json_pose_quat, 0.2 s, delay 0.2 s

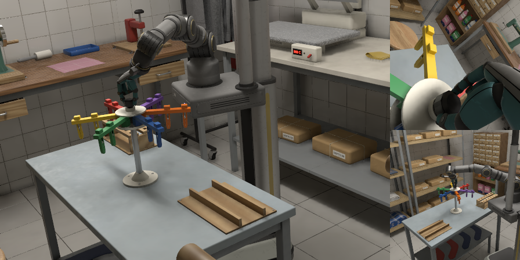R 434 384 278, 0 0 -100, 59 -81 0, 17, tips 12 19 104, 14 59 105, 6 38 53. Base. Camera 685 2015 775, -25 -90 -35, -95 30 -9
{"arm": {"position": [0.434, 0.384, 0.278], "rotation": [0.002, 0.950, 0.312, 0.000], "gripper": 0.017, "thumb": [0.012, 0.019, 0.104], "index": [0.014, 0.059, 0.105], "middle": [0.006, 0.038, 0.053]}, "base": [0.000, 0.000, 0.000]}

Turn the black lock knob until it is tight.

{"arm": {"position": [0.433, 0.384, 0.278], "rotation": [0.003, 0.919, 0.395, 0.001], "thumb": [0.012, 0.018, 0.104], "index": [0.014, 0.060, 0.105], "middle": [0.006, 0.037, 0.053]}}
